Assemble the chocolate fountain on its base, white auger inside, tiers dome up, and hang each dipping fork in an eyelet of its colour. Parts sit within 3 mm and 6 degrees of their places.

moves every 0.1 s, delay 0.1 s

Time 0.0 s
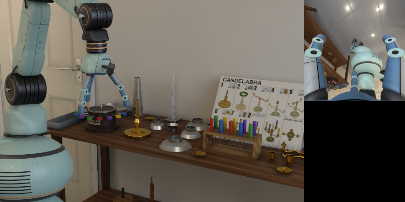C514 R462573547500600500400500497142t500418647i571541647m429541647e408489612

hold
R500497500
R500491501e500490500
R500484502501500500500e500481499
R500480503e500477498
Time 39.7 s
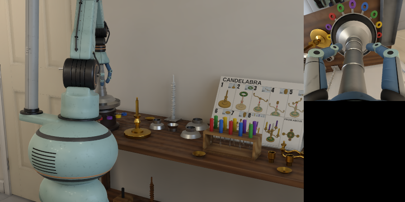C514 R438597755500600500473500596067t500458646i536521646m464521646e438484684

R500457500
R501451500t500501500i499500500m501500500
R509452500t500504500i495497500m505497500
R520458501t500501500i500500501m500500501
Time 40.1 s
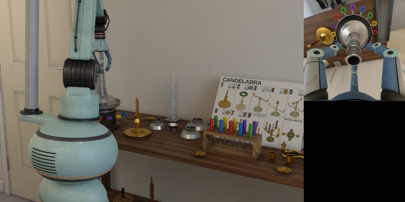C514 R438579755500600500473500596066t500458646i536521646m465521646e438481676

R535476501
R547493501
R552506501
R552513501500500500500
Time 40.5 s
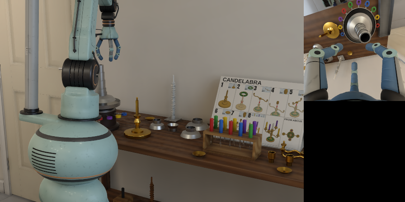C514 R452568755500600500473500596065t500459646i535520647m465520647e441480673

R550519500
R548522500
R549524501
R547525501
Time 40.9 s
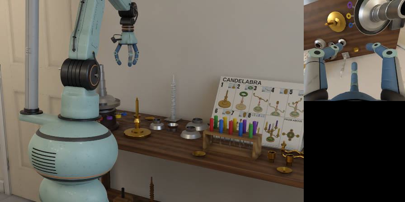C514 R474575755499600500473500596065t500459646i535521647m465520647e448483678

R547528501
R546529501
R544529500
R543529500501499499500
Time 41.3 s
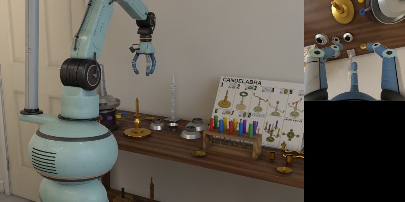C514 R495587756499600500473500596065t500459646i535521647m465520647e457489686

R543531500
R543532501
R542532501
R542533501
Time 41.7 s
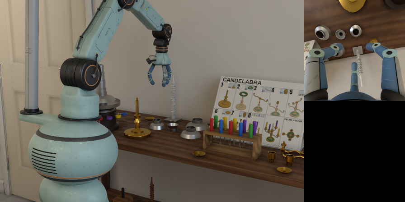C514 R512599756499600500472500596065t500459646i535521647m465520647e469498694

R541533500
R541535500
R540536501
R539535501
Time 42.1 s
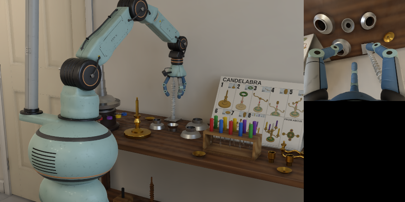C514 R533616756499600500472500596065t500459646i535521647m465520647e482512699

R539536500
R537537501
R531533501500499499500
R524527501
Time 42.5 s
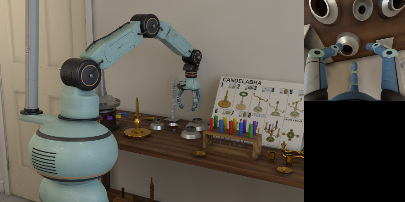C514 R548629756499600500472500596065t500459646i535521647m465520647e494530703

R515518500
R507509500
hold
hold
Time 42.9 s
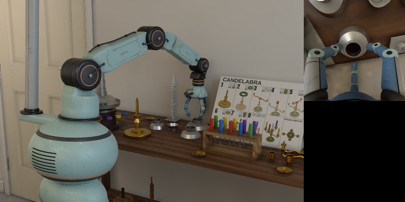C514 R558640756500600500471500596065t500459646i535521647m465520647e499541704

hold
hold
hold
R500502500
R500505500t500506500i494497499m505497499
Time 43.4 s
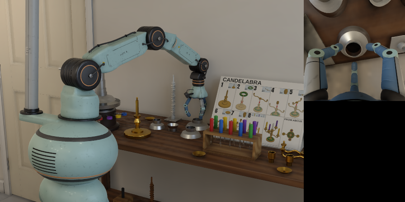C514 R558640756500600500471500596065t500459646i535521647m465520647e499541704

R501509500t500511500i491494499
R501511499t500506500i495497500m505497500
R500510499t500505500i496498500m504498500
R500506500t500500501i497498500m504498500
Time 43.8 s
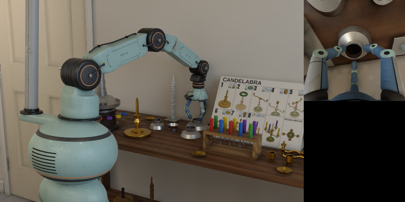C514 R558643756500600500471500596051t500468646i529517646m469518646e499543704

Rt500501500i499499500m501499500
Rt500506498i493495498m506496498
Rt500508497i491494497m508495497
Rt500510497i489493496m510494497
Rt500510497i488493496m511494497
R500498500t500511497i487492496m512493497
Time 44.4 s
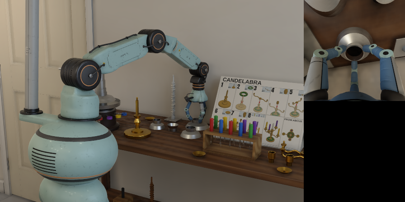C514 R558645756500600500471500596048t500468646i527516646m472516646e500544705

R499493500i486491495m513492496
R496481499t500512496i485490494m514492495
R492470499t500513496i484490494m515491494
R484461499
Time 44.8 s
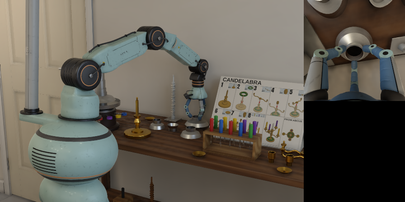C514 R557641756500600500471500596047t500469646i527516646m472516646e499540704

R477456499t500512496i486490494m514492495
R472455498m513493495
R469457498500501501500t500511496i487491495
R467459499
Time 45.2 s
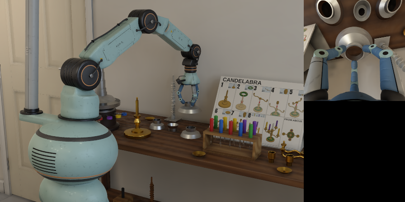C514 R546621755500600500471500596047t500469646i527516646m472516646e491523701

R466459499
R465460498
R464461498t500512496i486490494m513492495
R462462499
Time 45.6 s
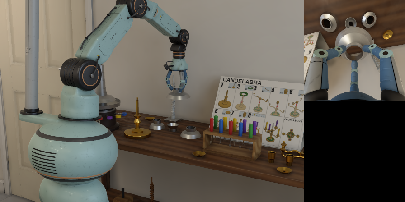C514 R531603754500600501472499596047t500469646i527516646m473516646e479507696

R461464499
R461466499
R459466499
R459467499
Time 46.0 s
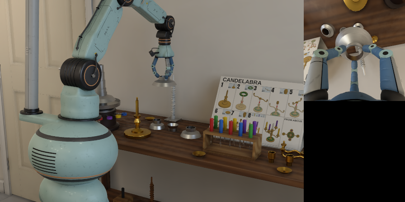C514 R514588754500600501472499596047t500469646i527516646m472516646e467495689

R458468499
R457471499
R456473499499501500500
R454474500
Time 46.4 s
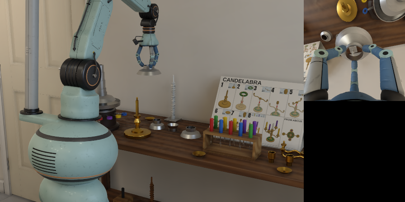C514 R495574753500600500472500596047t500469646i527516646m472516646e456486682

R453476500
R452479500500500501500
R452482501
R450484501
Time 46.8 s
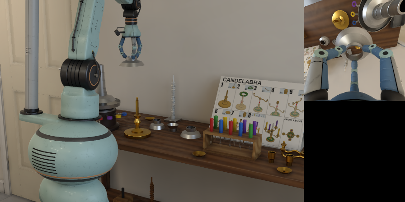C514 R474564753501600500473500596047t500469646i527516646m472516646e447481674

R448488501
R448494502
R450499502
R457504502
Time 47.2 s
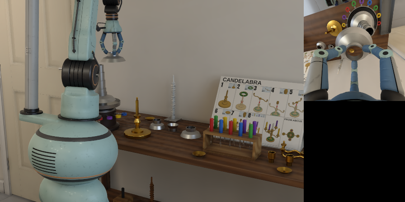C514 R451560754501600500473500596047t500469646i527516646m473516646e441479670

R465507502
R479506502
R490504501
hold
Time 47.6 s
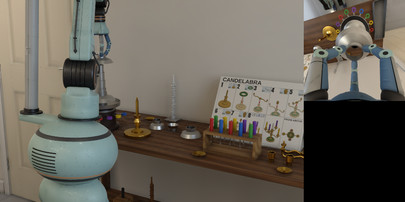C514 R438563754500600500473500596047t500469646i527516646m473516646e438479670

hold
hold
Ri486489494
hold
hold
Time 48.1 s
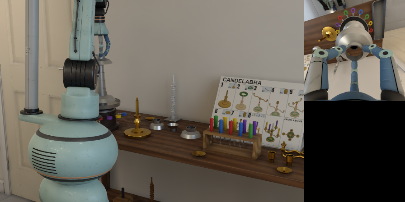C514 R438563754500600500473500596047t500469646i527516646m473516646e438479670

hold
R500503500
R500508500
R500519500
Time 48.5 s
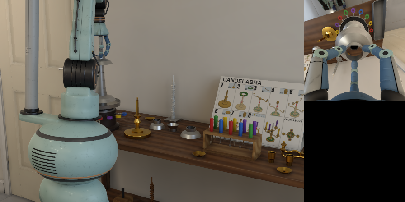C514 R438564754500600500473500596047t500468646i527515646m473516646e438479670

R500529500
R500537500
R500540500501500500500
R500537499
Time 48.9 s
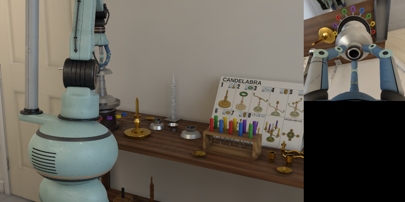C514 R438578754500600500473500596047t500468646i527515646m473516646e438480674

R500530499
R500524500
R500520501
R500519500
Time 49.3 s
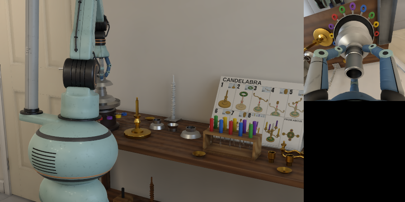C514 R438591755500600501473499596047t500468646i527515646m473516646e438482679

R500518500
R500514500
R500509500t500513496m513491495
R500504500
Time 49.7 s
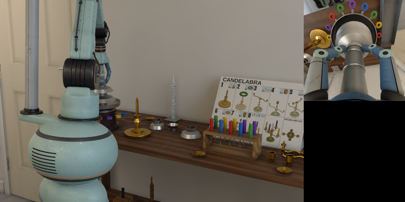C514 R438598755500600501473499596047t500468646i528515646m473516646e438484683

hold
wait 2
Rt500507498i493494497m507495498
Rt500501500i499500500m501500500
Rt500498500i502501500m498501500
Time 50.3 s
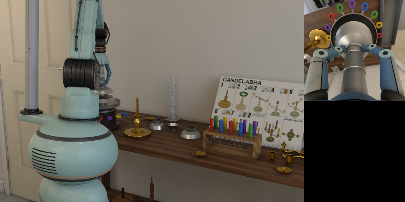C514 R438599755500600501473499596047t500468646i528515646m472516646e438485684

R500499500t500496500i503502500m496502500
Rt500494500i506503500m495503500
Ri505503500
Ri503502500
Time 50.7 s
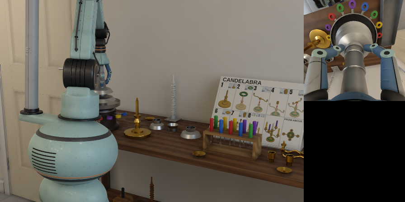C514 R438598755500600501473499596056t500464647i531517647m469518647e438484684

hold
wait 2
R500498500
R500495500
R500486500
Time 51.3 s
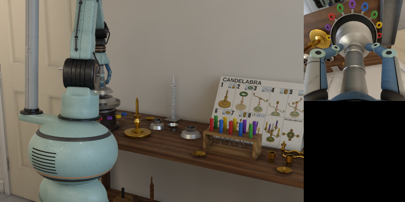C514 R438598755500600501473499596062t500461647i534519647m467519647e438484684

R500473500
R500461500
R500451500
R506451498t500501500i499500500
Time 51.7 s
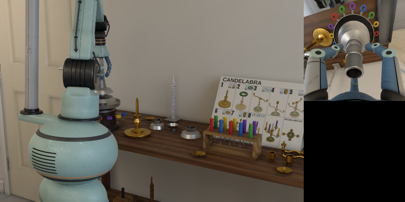C514 R438587755500600501473499596062t500461647i534519647m467519647e438482678

R518456495
R532470491
R544488487500501500500
R550503485
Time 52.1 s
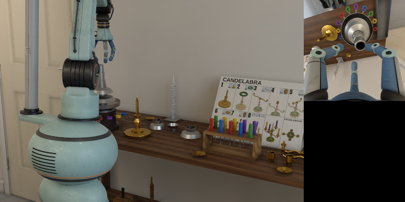C514 R445568752500600501473499596061t500462647i533519647m467519647e439479669

R552513485
R551519485
R550523485
R547525486
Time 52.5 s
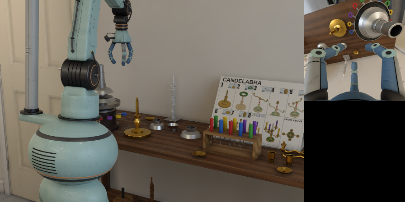C514 R468572746499600502474498596061t500462647i533519647m467519647e443479668

R546527486499501499500
R545530486
R544532487
R543533487
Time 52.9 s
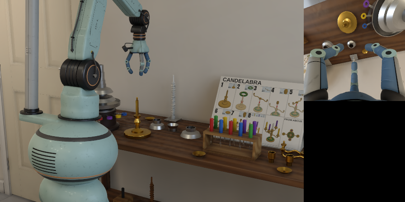C514 R488584739499600501475499597061t500462647i533519647m467519647e450481672

R543533487
R542534487500501499500
R541536488
R540537488
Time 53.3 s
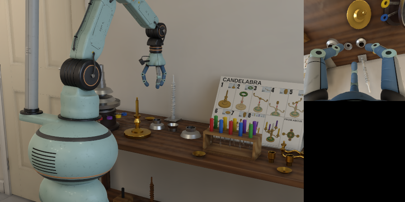C514 R507599734499600500475499597061t500462647i533519647m467519647e461487679

R539537488
R538539488
R538539489
R537540489
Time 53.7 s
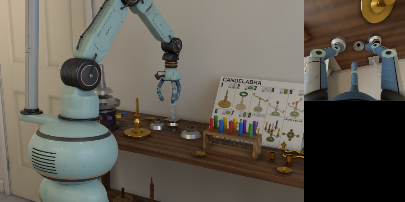C514 R525615728499600500475499597061t500462647i533519647m467519647e475496685

R536541489500501499500
R533538490
R527533492
R519524494
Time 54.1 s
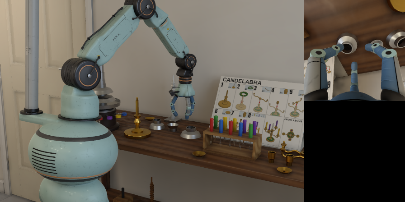C514 R541632723499600500476500597061t500462647i533519647m467519647e490509688

R511514497
R504506499
hold
hold
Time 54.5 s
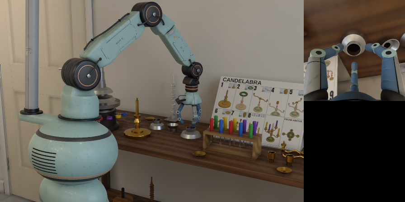C514 R546640722500600500476500597061t500462647i533519647m467519647e495515689

hold
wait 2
R500502500
R500505500t500506500i495497500m505497500
R501510500t500502500i498499500m502499500
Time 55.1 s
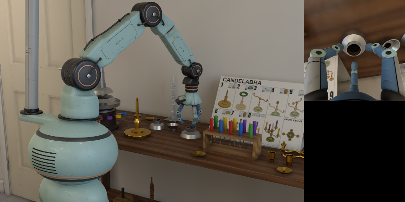C514 R546640722500600500476500597060t500462647i533519647m467519647e495515689

R501514500t500506498i492496498m508496498
R501511500t500505500i496497500m504498500
R500507500i496498500m504498500
Rt500503501i497498501m502498501
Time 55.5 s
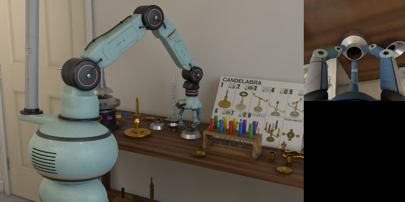C514 R547645722500600500476500597046t500469646i527516646m473516646e497518690

Rt500499500i497498500m503498500
Rt500504498i495497498m505497498
Rt500510497i489494496m511494496
Rt500515495i484491493m516491493
R500497500
R499492501t500512496
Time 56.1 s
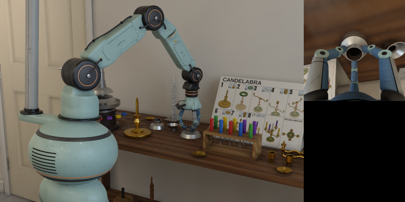C514 R547646722500600500476500597041t500471646i525515646m475515646e497519690

R496480502m514491494
R491468503
R484458506
R478454509
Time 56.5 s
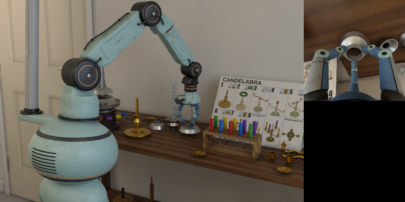C514 R545639722500600500476500597041t500471646i524515646m475514646e493513689

R474454510
R472455510
R470456510
R468457511500499501500
